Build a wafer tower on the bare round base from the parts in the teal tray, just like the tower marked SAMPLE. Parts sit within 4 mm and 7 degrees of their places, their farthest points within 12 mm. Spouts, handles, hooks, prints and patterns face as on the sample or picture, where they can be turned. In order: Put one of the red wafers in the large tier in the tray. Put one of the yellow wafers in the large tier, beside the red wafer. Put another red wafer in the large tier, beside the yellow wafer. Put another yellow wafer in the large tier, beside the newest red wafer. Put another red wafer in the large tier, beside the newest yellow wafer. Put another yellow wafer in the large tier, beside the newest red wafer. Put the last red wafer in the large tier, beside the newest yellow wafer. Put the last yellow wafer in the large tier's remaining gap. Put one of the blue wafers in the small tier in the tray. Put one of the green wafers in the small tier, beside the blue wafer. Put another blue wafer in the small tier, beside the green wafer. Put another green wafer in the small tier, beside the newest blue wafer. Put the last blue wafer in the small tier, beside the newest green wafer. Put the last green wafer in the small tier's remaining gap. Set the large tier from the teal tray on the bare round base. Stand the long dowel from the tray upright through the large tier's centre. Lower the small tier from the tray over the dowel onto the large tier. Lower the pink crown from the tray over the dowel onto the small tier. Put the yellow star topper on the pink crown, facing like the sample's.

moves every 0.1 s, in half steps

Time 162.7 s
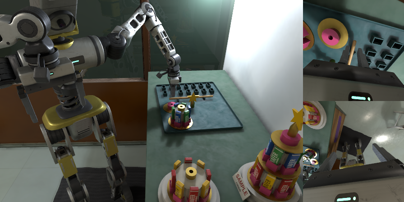C533 R439579361500600500418500442110e369536349 L526664517500600500491500600024e488553542

L500508500
L498518501
L498528501
L498536501
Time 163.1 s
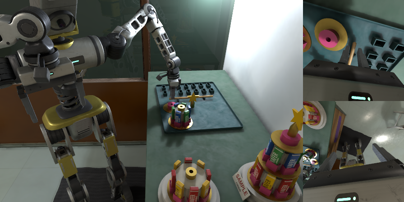C533 R439579361500600500418500442110e369536349 L526669517500600500491500600024e490554541

L498530501
L500520500
hold
L500502500
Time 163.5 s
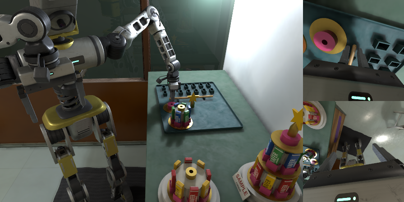C533 R439579361500600500418500442110e369536349 L526672517500600500491500600024e494557540

hold
hold
L500500500500502500476
hold
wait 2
